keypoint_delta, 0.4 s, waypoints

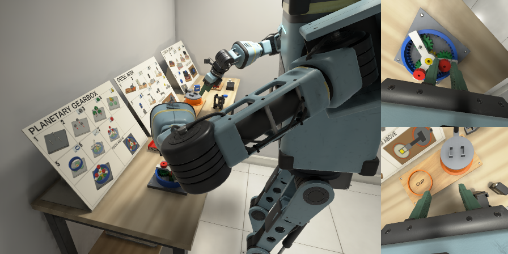R 78 453 1188, -40 87 28, 58 1 82, 60. L -51 518 614, 1 100 0, 16 0 -99, 25. Base. Camera 576, 0 49 87, 100 0 0

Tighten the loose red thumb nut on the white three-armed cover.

R500501500500499500500499500 L498499501489500513514500487
